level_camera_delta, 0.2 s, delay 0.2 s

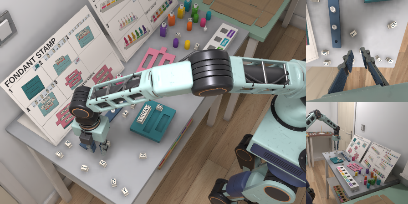R -180 1076 512, 1 100 0, 96 -1 -28, 26. Base. Camera 1156, 0 84 54, 100 0 0

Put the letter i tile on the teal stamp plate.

R450509452500496502500 B500500500
